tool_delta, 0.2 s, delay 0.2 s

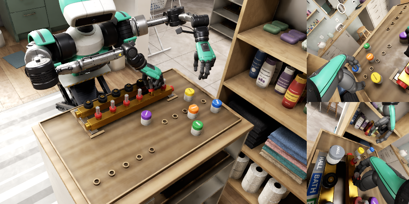R 40 749 957, 0 100 0, 99 0 14, 15, tips 15 31 124, 23 59 124, 6 63 125, -10 43 56, -22 42 50. L 246 684 991, -1 100 0, -30 0 95, 47, tips 15 -16 124, 24 -78 125, 6 -78 125, -10 -40 66, -21 -39 59. Base. Camera 1707, 4 66 75, 100 -6 0

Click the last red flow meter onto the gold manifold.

R494496503500500500485t499515495i499495499m500486494r500500500l500500500 L500499500500500500501t500500500i500500500m500499500r500500500l500500500 B500500500
